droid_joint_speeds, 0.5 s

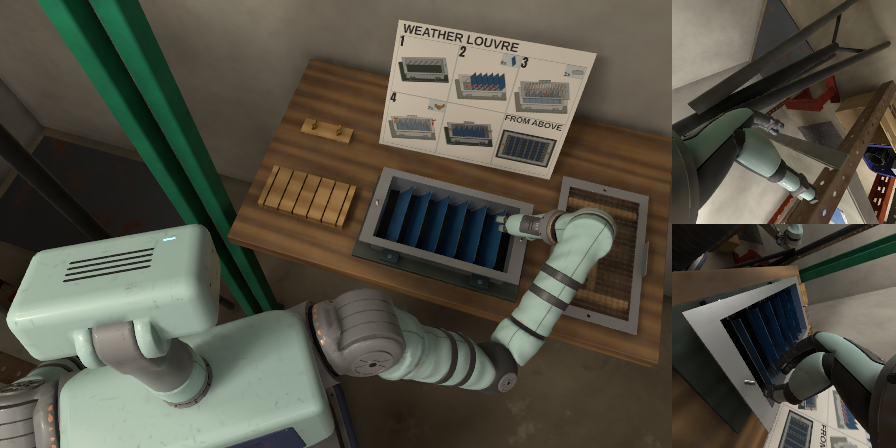R joints -15 39 66 94 128 -129 -55, 206 -630 969, 36 -26 -90, 56 83 -1, 26, tips 13 18 105, 18 56 105, 4 56 105. L joints 32 17 -64 78 64 -152 108, 342 206 739, -46 74 -49, -87 -27 40, 81, tips 13 10 103, 18 -89 104, 3 -90 105. Torso joints 303. Base. Camera -167 -179 1968, 44 -9 -89, -28 -96 -5

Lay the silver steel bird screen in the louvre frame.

[0.04, 0.57, -0.33, -0.62, -0.09, -0.15, 0.19, 0.73, 0.000, 0.002, 0.000, 0.000, 0.000, 0.000, 0.000, 0.000, 0.000, 0.00, 0.00, 0.00, 0.00, 0.00, 0.01, 0.00, 0.00, 0.000, 0.000, 0.000, 0.000, 0.000, 0.000, 0.000, 0.000, 0.000, 0.001, 0.000, 0.000, 0.000]
